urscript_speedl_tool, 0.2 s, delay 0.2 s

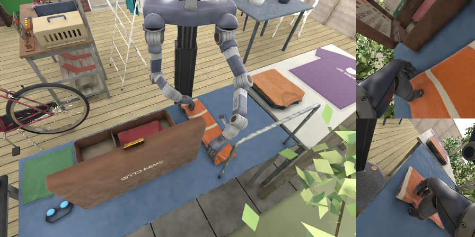R 74 977 847, 9 99 -11, 89 -4 45, 44, tips 15 17 124, 21 76 125, 4 77 125, -12 75 122, -28 77 109. L 229 977 518, 4 99 -15, 89 4 45, 44, tips 15 -17 124, 21 -76 125, 4 -76 125, -13 -75 122, -28 -77 110. Base. Camera 1806, 2 79 61, 100 -2 0

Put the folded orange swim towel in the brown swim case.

speedl(in_tool([0.000, -0.005, 0.003, 0.00, 0.00, 0.00]), a=5) # right
rq_move(142) # right
set_thumb([0.000, 0.000, 0.000]) # right
set_index([0.000, 0.000, 0.000]) # right
set_middle([0.000, 0.000, 0.000]) # right
set_ring([0.000, 0.000, 0.000]) # right
set_little([0.000, 0.000, 0.000]) # right
speedl(in_tool([0.002, -0.012, 0.001, 0.00, 0.00, 0.00]), a=5) # left
rq_move(142) # left
set_thumb([0.000, 0.000, 0.000]) # left
set_index([0.000, 0.000, 0.000]) # left
set_middle([0.000, 0.000, 0.000]) # left
set_ring([0.000, 0.000, 0.000]) # left
set_little([0.000, 0.000, 0.000]) # left
set_base([0.000, 0.000, 0.00])
